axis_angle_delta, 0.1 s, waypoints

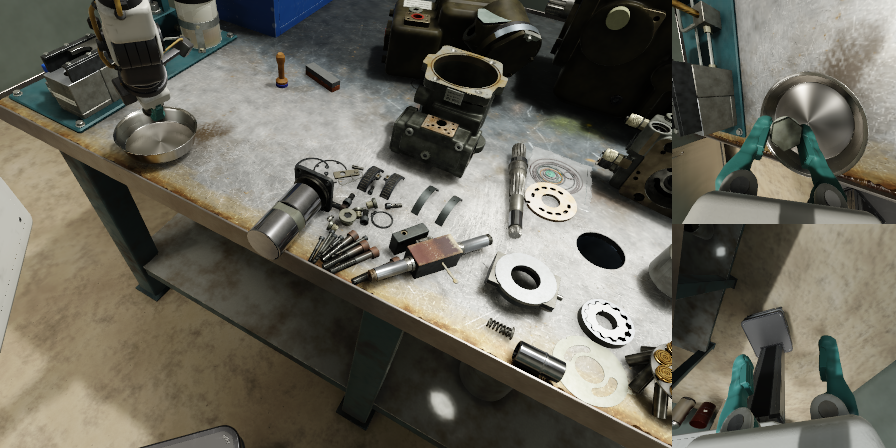R 397 -263 328, 0 0 -100, 0 -100 0, 72. L 196 591 92, -12 53 -84, 38 -76 -53, 25. Camera 324 -104 530, 21 61 -76, 96 -27 5

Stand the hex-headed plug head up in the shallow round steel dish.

right position: 0.0 -0.1 0.0; rotation: 0.45 -0.89 -0.07 0.1
left position: 0.0 0.2 0.0; rotation: -0.03 -0.75 0.66 6.6; gripper: 0.0
